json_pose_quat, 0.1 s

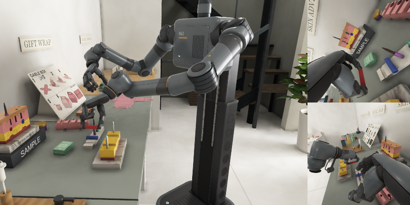R 502 -241 224, -28 66 -70, 92 39 0, 61, tips 17 8 124, 27 86 125, 6 85 125, -16 85 121. L 638 -42 110, 30 34 -89, -86 50 -10, 29, tips 16 -15 124, 26 -75 125, 6 -44 67, -13 -41 59. Base. Camera 924 773 471, -57 -77 -30, -80 59 1
{"right": {"position": [0.502, -0.241, 0.224], "rotation": [0.322, -0.507, -0.770, -0.215], "gripper": 0.061, "thumb": [0.017, 0.008, 0.124], "index": [0.027, 0.086, 0.125], "middle": [0.006, 0.085, 0.125], "ring": [-0.016, 0.085, 0.121]}, "left": {"position": [0.638, -0.042, 0.110], "rotation": [0.221, -0.495, 0.837, 0.070], "gripper": 0.029, "thumb": [0.016, -0.015, 0.124], "index": [0.026, -0.075, 0.125], "middle": [0.006, -0.044, 0.067], "ring": [-0.013, -0.041, 0.059]}, "base": [0.000, 0.000, 0.000]}

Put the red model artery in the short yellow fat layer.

{"right": {"middle": [0.006, 0.086, 0.125]}, "left": {"position": [0.631, 0.002, 0.136], "rotation": [0.248, -0.494, 0.829, 0.085], "gripper": 0.014, "thumb": [0.018, -0.025, 0.123], "index": [0.025, -0.066, 0.123], "middle": [0.006, -0.044, 0.065], "ring": [-0.013, -0.041, 0.058]}}
